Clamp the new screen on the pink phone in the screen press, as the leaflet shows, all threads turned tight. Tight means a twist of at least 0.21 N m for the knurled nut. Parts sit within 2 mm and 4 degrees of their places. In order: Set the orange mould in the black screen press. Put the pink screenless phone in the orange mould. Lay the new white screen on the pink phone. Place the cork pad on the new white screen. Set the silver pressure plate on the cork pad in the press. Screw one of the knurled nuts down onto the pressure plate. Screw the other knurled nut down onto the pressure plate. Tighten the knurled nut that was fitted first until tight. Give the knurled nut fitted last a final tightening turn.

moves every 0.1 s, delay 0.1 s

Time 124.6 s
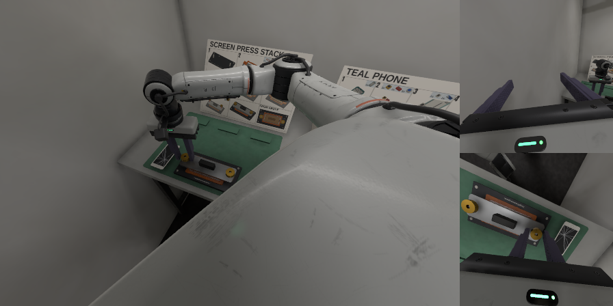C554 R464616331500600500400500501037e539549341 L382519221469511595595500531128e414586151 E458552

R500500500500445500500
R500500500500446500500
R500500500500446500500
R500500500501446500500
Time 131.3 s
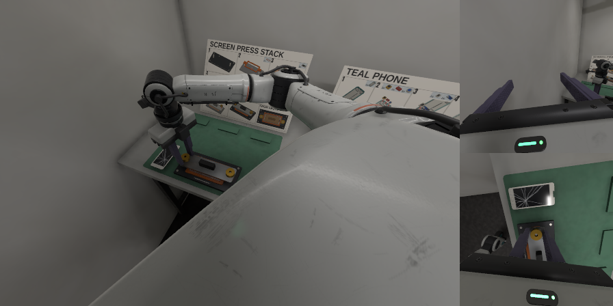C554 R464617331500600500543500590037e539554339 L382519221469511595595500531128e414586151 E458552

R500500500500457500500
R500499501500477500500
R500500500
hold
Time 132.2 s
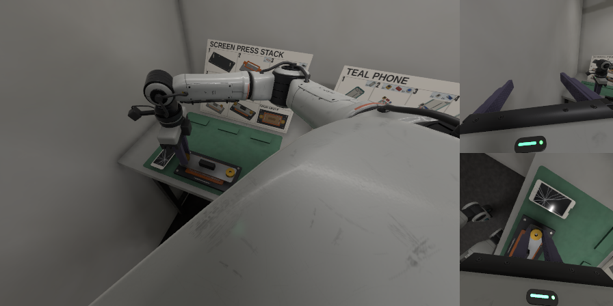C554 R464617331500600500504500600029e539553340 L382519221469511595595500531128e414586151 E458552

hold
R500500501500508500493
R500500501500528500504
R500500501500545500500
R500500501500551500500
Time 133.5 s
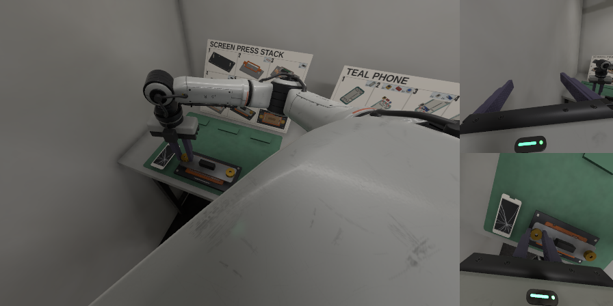C554 R464617331500600500595500469029e538560337 L382519221469511595595500531128e414586151 E458552

R499500499500551500500
R499500500500551501500
R499500500500543501500
R498500500500523501500
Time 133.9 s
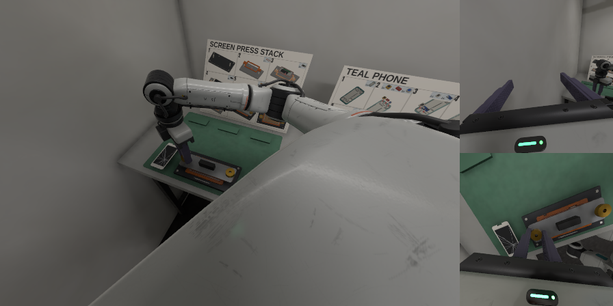C552 R467618334500600500554500416028e540564338 L384520223470511595595500531128e416587154 E458552

hold
hold
hold
R500500500500500500500
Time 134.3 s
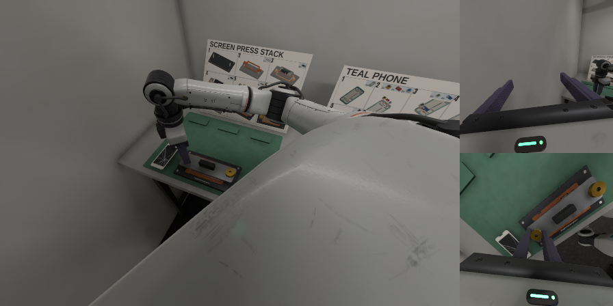C552 R467618334500600500535500406028e540565338 L384520223469511595595500531128e416587154 E458552

hold
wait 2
R500500500500500500514
hold
hold
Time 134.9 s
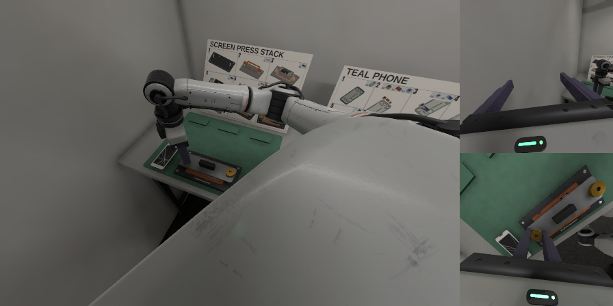C554 R464617331500600500535500406028e538564336 L382519221469511595595500531128e414586151 E458552

hold
R499497500500493500500
R499489500500476500500
R501483499500462500500
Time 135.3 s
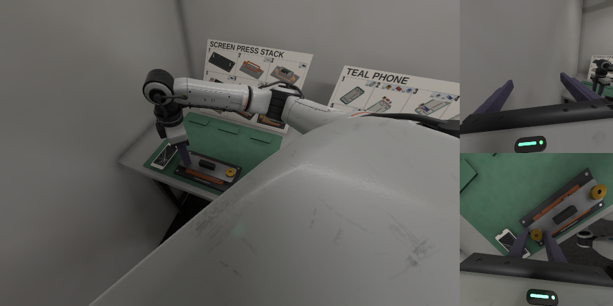C554 R464616331500600500544500410042e538563336 L382519221469511595595500531128e414586151 E458552

R506483497500456500500e506481508
R511487496500455500500e512479509
R516493494500455500500
R519498492500456500500
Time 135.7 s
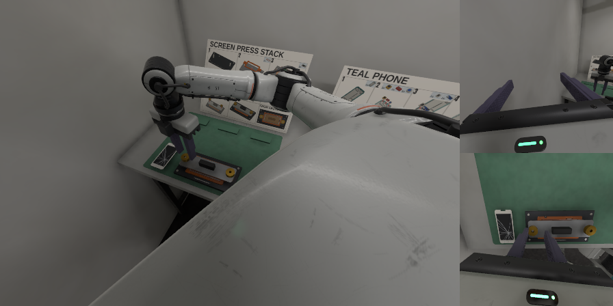C554 R468609330500600501590500456042e540556339 L382519221469511595595500531128e414586151 E458552

R519500492500456500500
R520500492500455499500
R520500492500455499500
R519500493500455500500
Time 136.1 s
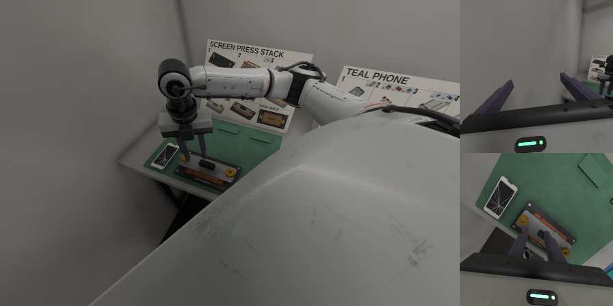C554 R477609326500600501595500531042e550553341 L382519221469511595595500531128e414586151 E458552

R519500493499455500500
R520500492499455499500
R520500492500455499500
R519500492500455499500
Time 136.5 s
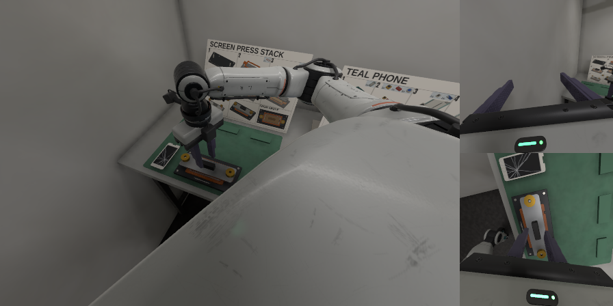C554 R485609323500600500560500580042e556552341 L382519221469511595595500531128e414586151 E458552

R519500492500455499500
R519500492500455500500
R520500492500455500500
R520501492500455499500
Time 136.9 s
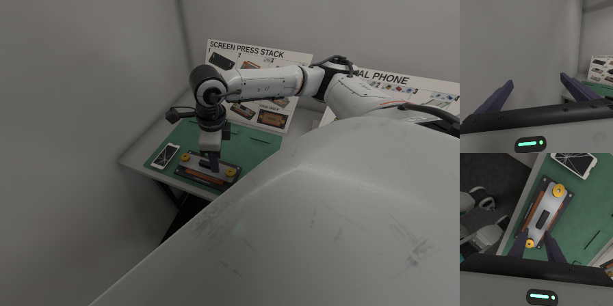C554 R495609319499600501487499599042e567549340 L382519221469511595595500531128e414586151 E458552

R519501492500455499500
R518503493499459499500e518493497
R515509495499469500500
R510515496500481500500
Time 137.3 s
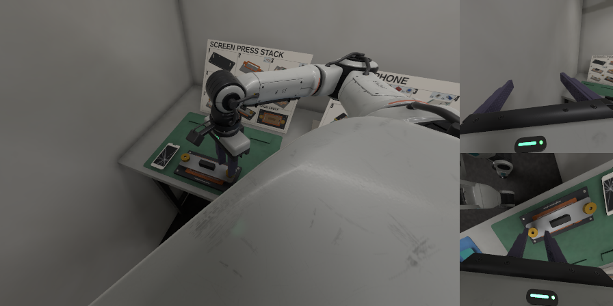C554 R502611316500600500434500575042e574547338 L382519221469511595595500531128e414586151 E458552

R505518498500491499500
R501515500
R500508500
R500502500
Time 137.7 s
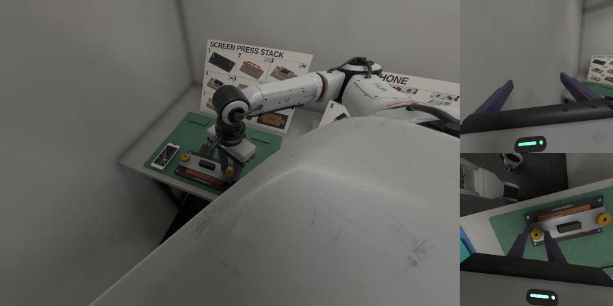C554 R504617315500600500428500569042e575549337 L382520221469511595595500531128e414586151 E458552

hold
hold
R500500500500500500495
hold
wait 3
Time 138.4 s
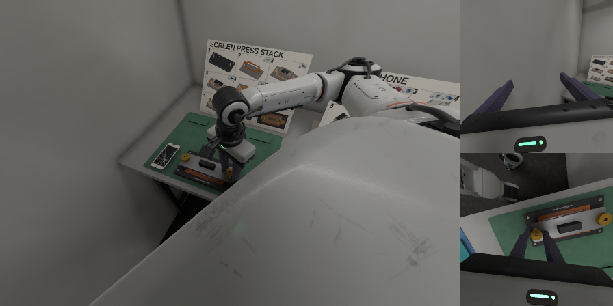C554 R503617315500600500428500569037e575550337 L382520221469511595595500531128e414586151 E458552

hold
R500500500500500500493
hold
R500500500500500500493
hold
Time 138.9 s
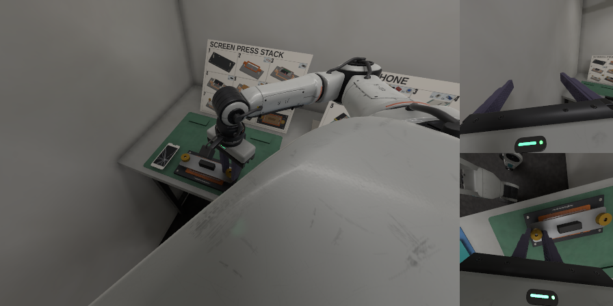C554 R503617315500600500428500569030e575550337 L382520221469511595595500531128e414586151 E458552

hold
hold
R500500500500508500493
R500500500500528501500
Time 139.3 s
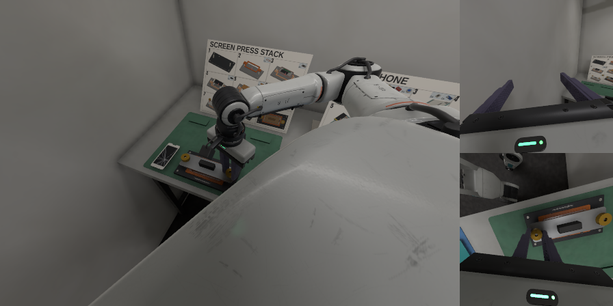C554 R503617315500600500429500571029e575550337 L382520221469511595595500531128e414586151 E458552

R500500500500545501500
R500500500500551500500
R500500500500551500500
R500500500500551500500e500501500
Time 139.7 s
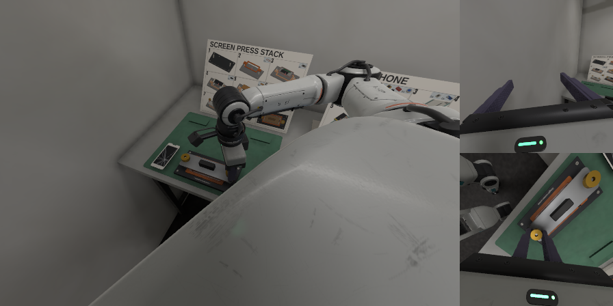C554 R503617315500600500487500599029e575551337 L382519221469511595595500531128e414586151 E458552

R500500500500552500500
R500500500500552500500
R500500500500551500500
R500500500500551500500
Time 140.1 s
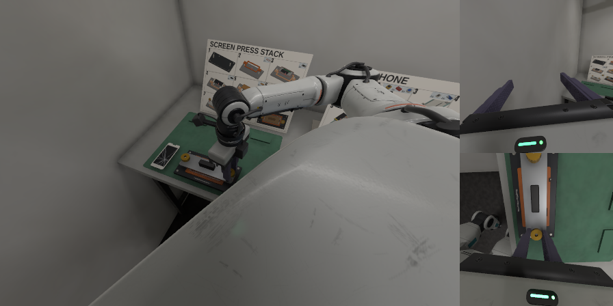C554 R503617315500600500561500579029e575552337 L382519221469511595595500531128e414586151 E458552

R500500500500552500500
R500500500500552500500e501500500
R500500500500548500500
R500500500500538500500
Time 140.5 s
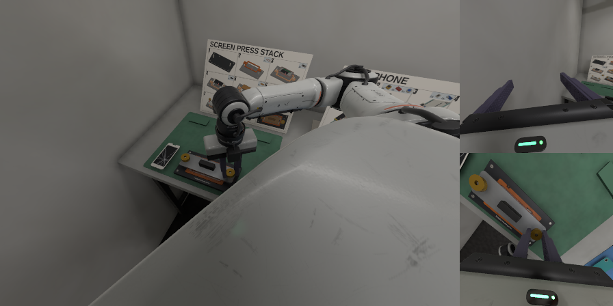C554 R503617315500600500600500506029e575553336 L382519221469511595595500531128e414586151 E458552

R500500500500530500500
R500500500500527500500
R500500500500526500500
R500500500500526500500
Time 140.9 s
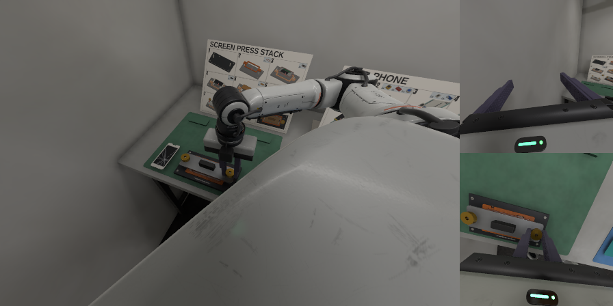C554 R503617315500600500593500464029e575554336 L382519221469511595595500531128e414586151 E458552

R500500500500527500500
R500500500500527500500
R500500499500526500500
R500500499500526500500
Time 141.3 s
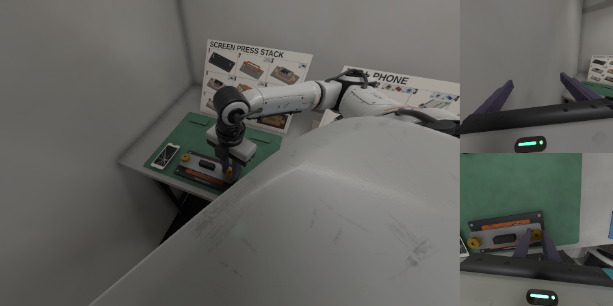C554 R504617316500600500575500434029e576555336 L382519221469511595595500531128e414586151 E458552

R500500500500523500500
R500500500500513500500
hold
hold
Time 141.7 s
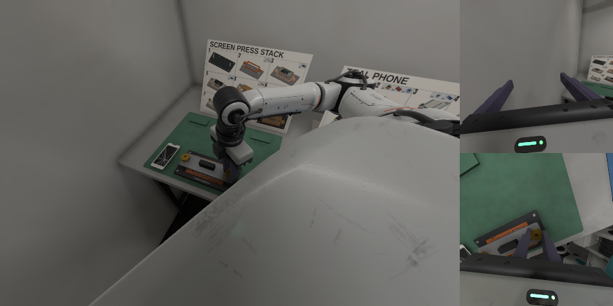C554 R504617315500600500556500417028e576556335 L382519221469511595595500531128e414586151 E458552

R500500500500501500510
hold
hold
hold
hold
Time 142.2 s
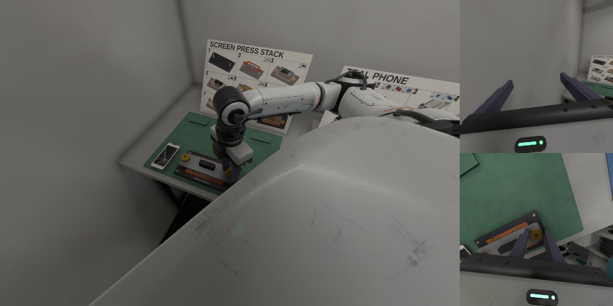C554 R504617315500600500556500417038e576556335 L382519221469511595595500531128e414586151 E458552

hold
R500500500500500500504
hold
R500498500
R500489500
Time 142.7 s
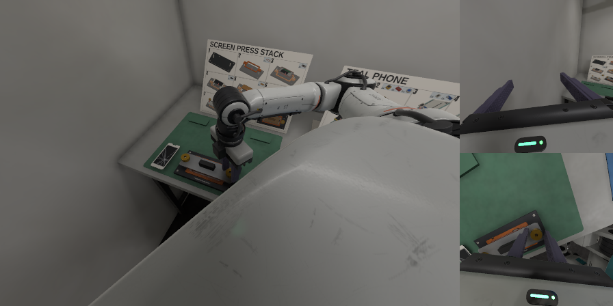C554 R504617315500600500556500417042e576556335 L382519221469511595595500531128e414586151 E458552

R499481500
R498478501
R494481502500498500500
R485489506500491500500e484496506
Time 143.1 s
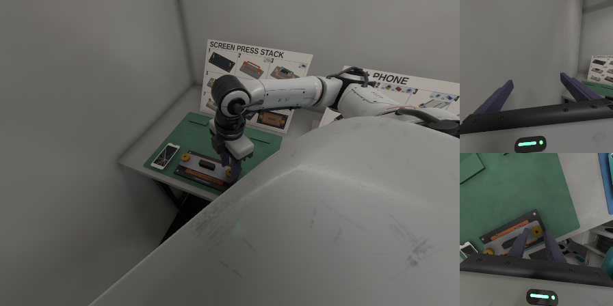C554 R503609316500600500556500417042e573554337 L382519221469511595595500531128e414586151 E458552

R476497510500482500500
R465500514500474500500
R457501517500468500500
R453500518500464500500
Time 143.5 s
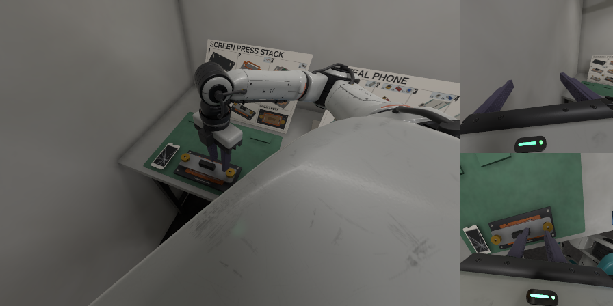C554 R490607321500600500579500438042e559555340 L382519221469511594595500531128e414586151 E458552

R453500519501464500500
R455500519501465501500
R459502517501468501500
R471508512501478501500
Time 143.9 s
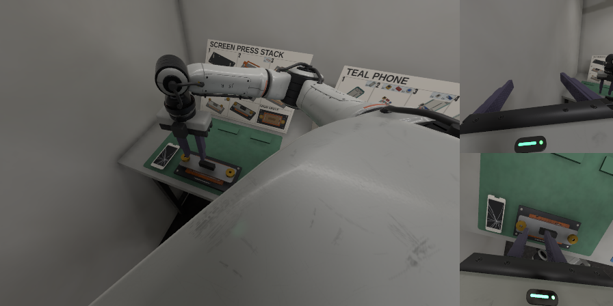C554 R473607328501600499598499482042e545554340 L382519221469511594595500531128e414586151 E458552

R483515507501488501500
R493517503
R498516501
R500513500
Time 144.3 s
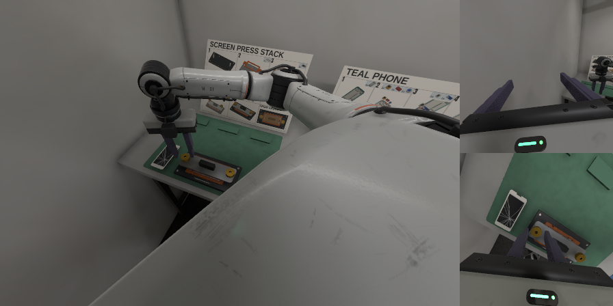C554 R464613331501600500600499504042e537555339 L382519221469511594595500531128e414586151 E458552

R500509500
hold
R500501500
hold
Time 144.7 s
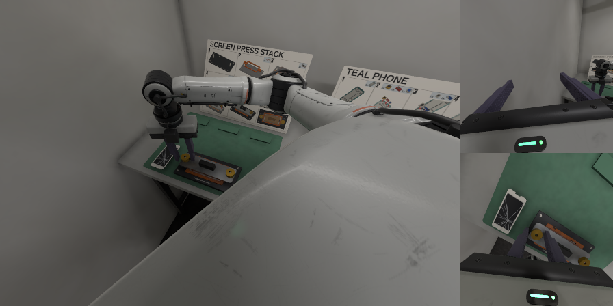C554 R464617331500600500600500504042e538557338 L382519221469511595595500531128e414586151 E458552

hold
R500500500500500500495
hold
hold
hold
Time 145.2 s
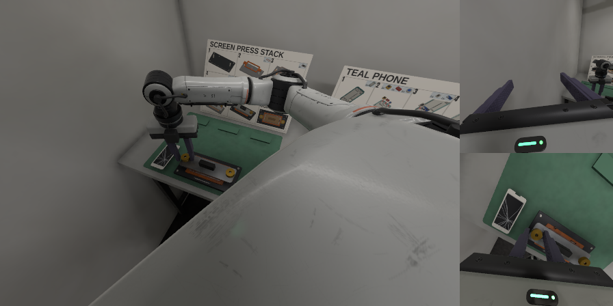C554 R464617331500600500600500504037e538557338 L382519221469511595595500531128e414586151 E458552

R500500500500500500493
hold
R500500500500500500493
hold
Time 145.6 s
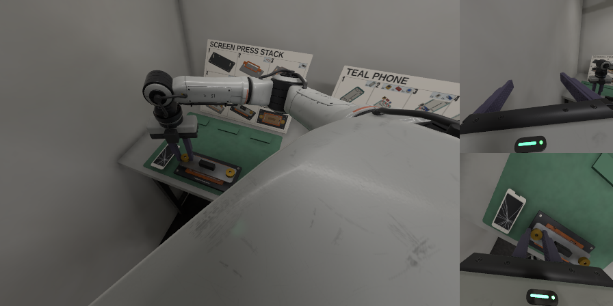C554 R464617331500600500600500504029e538557338 L382519221469511595595500531128e414586151 E458552

R500500500500502500500
R500500500500511500500
R500500500500520500493
R500500499500524501500
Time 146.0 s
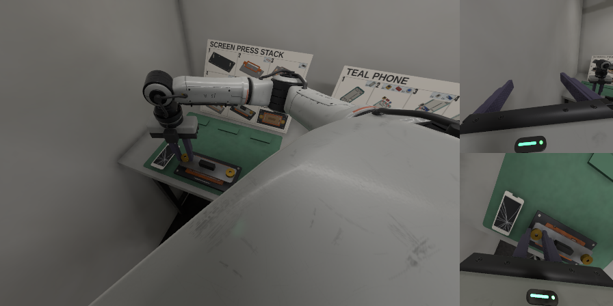C554 R464617331500600500600500493029e538557338 L382519221469511595595500531128e414586151 E458552

R500500499500525501500
R500500500500525500500
R500500500500525500500
R500500500500525500500
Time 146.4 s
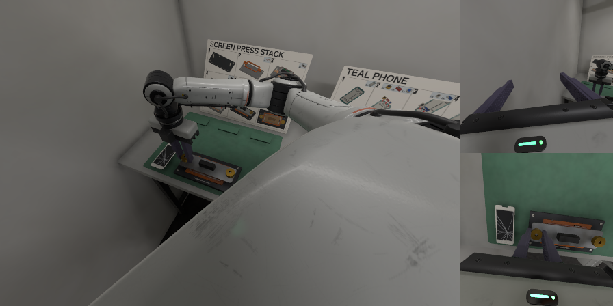C554 R464617331500600500590500457028e538559338 L382519221469511595595500531128e414586151 E458552

R500500500500523500500
R500500500500514500500
hold
hold
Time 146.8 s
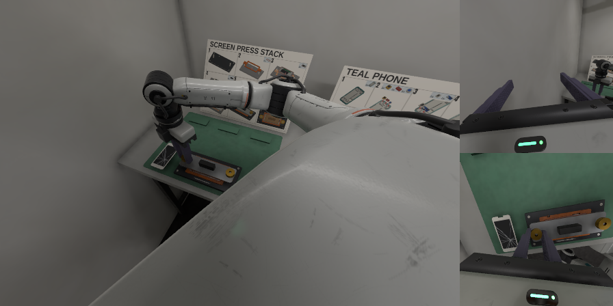C554 R464617331500600500576500435028e538560337 L382519221469511595595500531128e414586151 E458552

R500500500500501500510
hold
hold
hold
hold
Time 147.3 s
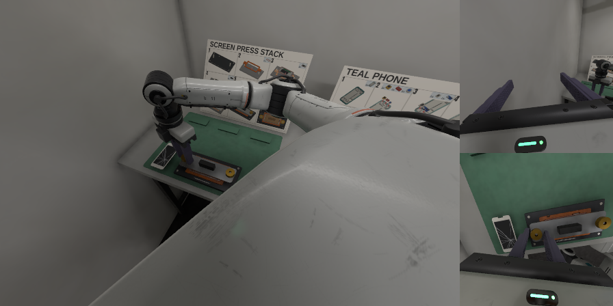C554 R464617331500600501576500435038e538560337 L382519221469511595595500531128e414586151 E458552

hold
R499489500502484504500
R499477500505468507522
R503471499507460507500
R509473495509457507500
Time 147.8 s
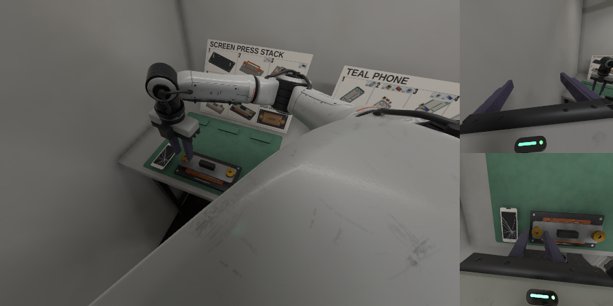C554 R464609331491599505595510470038e543556339 L382519221469511595595500531128e414586151 E458552

R516478492511455507500
R522483489512455506500
R524485488514456505500
R524485487515456505500
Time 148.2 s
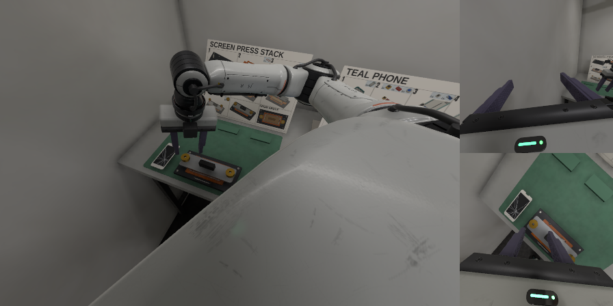C554 R472601327477597512593519530060e555552341 L382519221469511595595500531128e414586151 E458552

R523485487517457504500e544485495
R523485488518459504500e545483491
R519487489516465503500e539487489
R514490492513473501500e530489491
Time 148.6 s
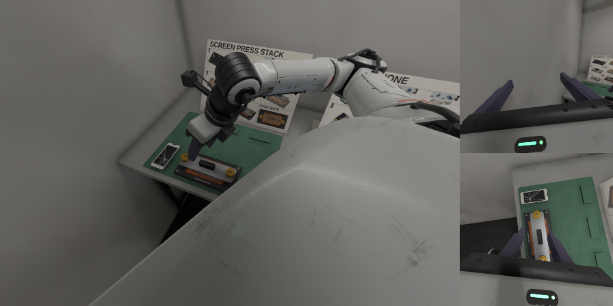C554 R483593321459590518550506586060e579545337 L382519221470511595595500531128e414586151 E458552

R507495497507485500500
R502499500502495500500
hold
hold
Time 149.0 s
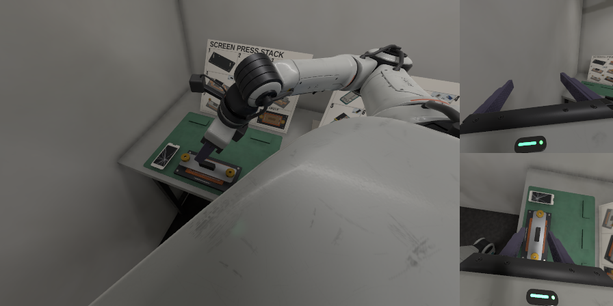C554 R484592320456588518537500593060e583543335 L382519221469511595595500531128e414586151 E458552

hold
R500500500
hold
hold
